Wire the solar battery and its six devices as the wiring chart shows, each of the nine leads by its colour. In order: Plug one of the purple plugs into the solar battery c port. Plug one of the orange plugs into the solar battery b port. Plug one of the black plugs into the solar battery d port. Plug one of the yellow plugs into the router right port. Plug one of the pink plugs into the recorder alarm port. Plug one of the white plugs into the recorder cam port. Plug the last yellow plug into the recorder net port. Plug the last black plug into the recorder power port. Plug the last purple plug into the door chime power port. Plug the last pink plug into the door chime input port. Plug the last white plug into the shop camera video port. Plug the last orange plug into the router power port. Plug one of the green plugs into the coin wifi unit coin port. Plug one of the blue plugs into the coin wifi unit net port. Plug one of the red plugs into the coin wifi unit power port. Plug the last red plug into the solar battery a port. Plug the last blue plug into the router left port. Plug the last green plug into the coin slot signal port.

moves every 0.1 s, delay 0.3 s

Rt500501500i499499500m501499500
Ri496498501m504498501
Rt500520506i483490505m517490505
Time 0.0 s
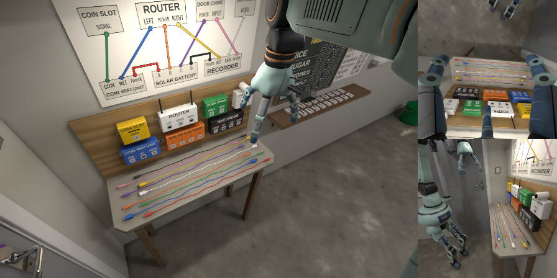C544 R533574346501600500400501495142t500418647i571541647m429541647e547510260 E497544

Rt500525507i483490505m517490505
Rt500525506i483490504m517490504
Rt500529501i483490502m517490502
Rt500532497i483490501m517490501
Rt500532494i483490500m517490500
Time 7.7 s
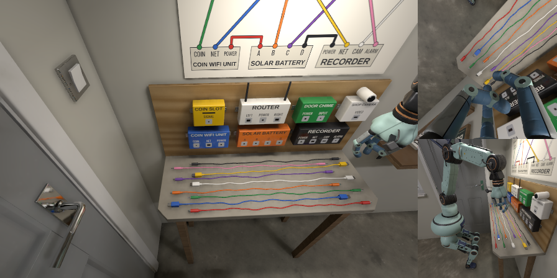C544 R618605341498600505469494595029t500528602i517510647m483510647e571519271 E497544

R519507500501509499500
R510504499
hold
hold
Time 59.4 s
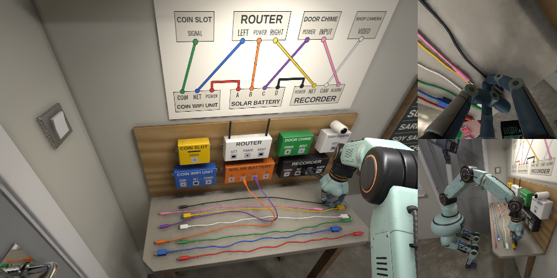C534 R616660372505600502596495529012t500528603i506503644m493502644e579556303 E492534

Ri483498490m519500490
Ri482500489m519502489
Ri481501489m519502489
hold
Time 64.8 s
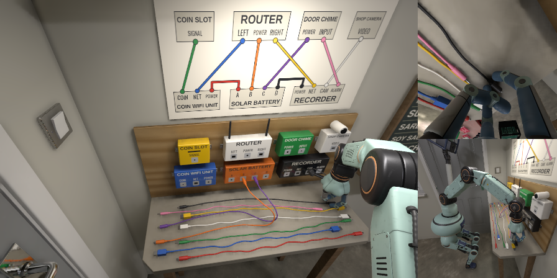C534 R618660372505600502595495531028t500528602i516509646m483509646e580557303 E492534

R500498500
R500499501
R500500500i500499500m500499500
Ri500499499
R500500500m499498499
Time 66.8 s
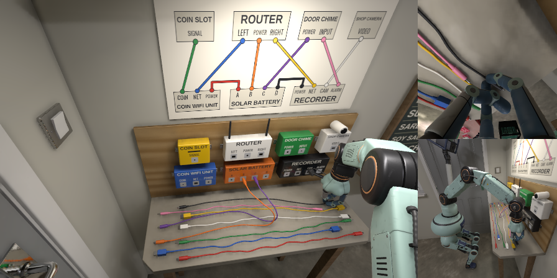C534 R618660372505600501595495531012t500528602i507501644m493501644e580557303 E492534

hold
hold
Rt500501501i497499498m502499498
Rt500501502i507504500m493504500
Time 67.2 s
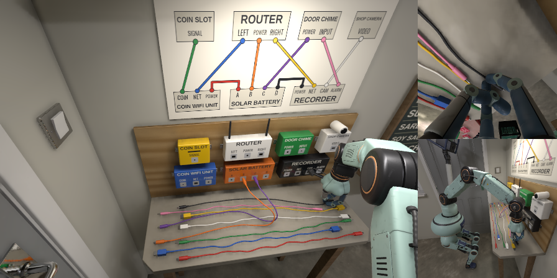C534 R618660372505600501595495531011t500528600i507502645m494502645e580557303 E492534

Ri507503500
Ri507503499m493504499
Rt500499498i508505501m492505501
Ri505504502m495503502
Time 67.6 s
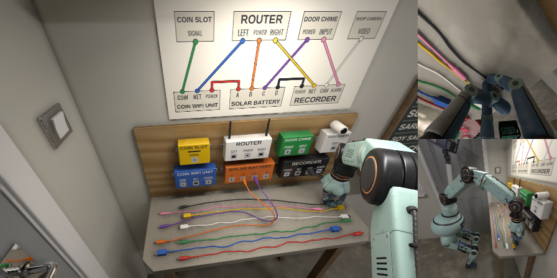C534 R618660372505600501595495531014t500528601i508504644m492503645e580557303 E492534

Ri502503502m498502502
hold
hold
hold
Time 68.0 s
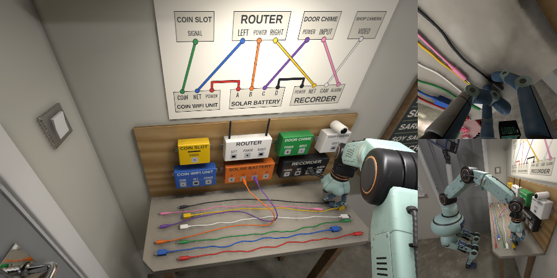C534 R618660372505600501595495531028t500528600i517509645m483509645e580557303 E492534

R500491499t500501501
R501482498500500499500t500501502
R503472497501500498500
R506467498501500496500
R507470500501500495500
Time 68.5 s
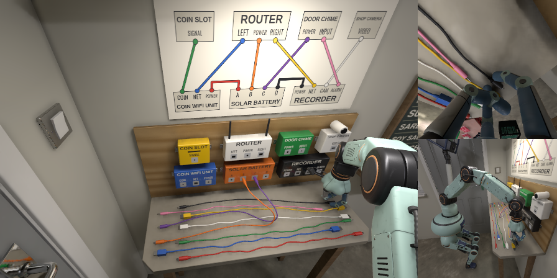C534 R618657372505600501595495531028t500528601i517510646m483509646e580556302 E492534

R505479501501500496500
R503489501
hold
hold
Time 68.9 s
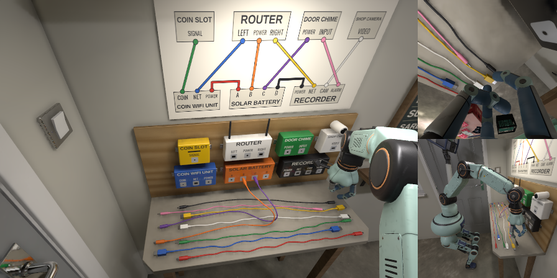C534 R621645372511599503594488531028t500529602i517510646m484509646e578549299 E492534

hold
R505500496
R512500492
R518500487
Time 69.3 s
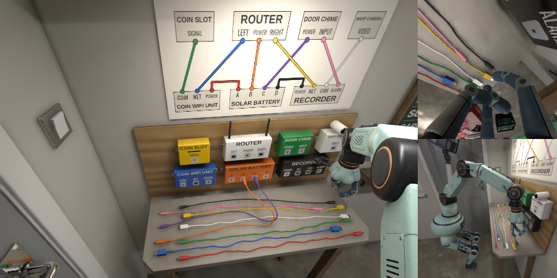C534 R621643372512599504594488531028t500529602i517510646m484509646e577548298 E492534

R522500484
R520500486
R514500490
R507500495
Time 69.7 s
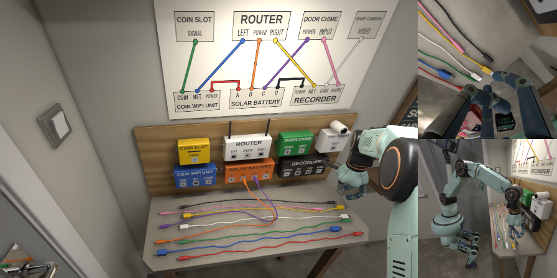C534 R627643368512599504594488531028t500529602i517510646m484509646e579547296 E492534

R502500498
hold
hold
R494505504500500501500
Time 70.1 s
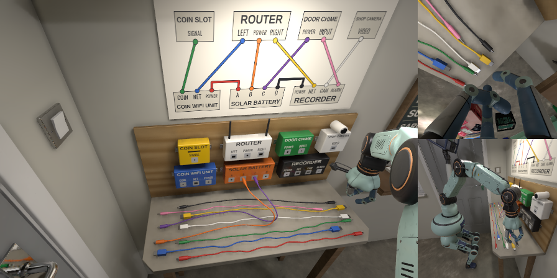C534 R632643364512599504594488531028t500529602i517510646m484509646e582546294 E492534

R488510508500499502500
R482516512499497502500
R478520515499497503500
R477521514499497503500
